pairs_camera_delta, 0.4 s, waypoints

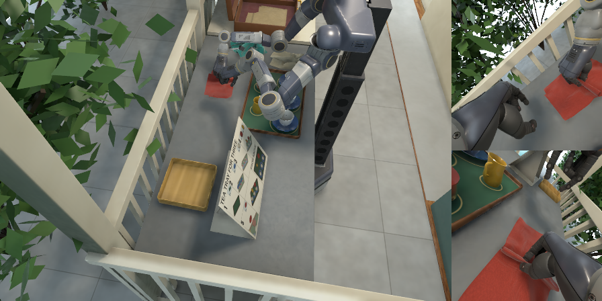R -14 -408 1814, 0 58 81, -20 80 -57, 0, tips 15 38 125, 16 53 126, 6 43 67, -9 40 60, -21 39 54. L 6 -344 1602, -8 55 83, 97 25 -7, 21, tips 15 -21 124, 15 -72 126, 7 -43 74, -10 -40 66, -21 -39 59. Base. Camera 1270, 0 -57 -82

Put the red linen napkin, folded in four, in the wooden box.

R: position x=+1 y=-5 z=-7 rotation rx=+0.0 ry=+0.0 rz=-0.1 thumb thumb_x=+1 thumb_y=+14 thumb_z=-5 index index_x=+2 index_y=-14 index_z=-5 middle middle_x=+0 middle_y=+1 middle_z=-4 ring ring_x=+0 ring_y=+1 ring_z=-3 little little_x=+0 little_y=+1 little_z=-2 | L: position x=+0 y=+0 z=+0 rotation rx=+0.0 ry=+0.1 rz=+0.0 grip=-1 thumb thumb_x=+0 thumb_y=-1 thumb_z=+0 index index_x=+0 index_y=+0 index_z=+0 middle middle_x=+0 middle_y=+0 middle_z=-1 little little_x=-1 little_y=+0 little_z=+0 | base forward=+0 left=+0 turn_left=+0.0
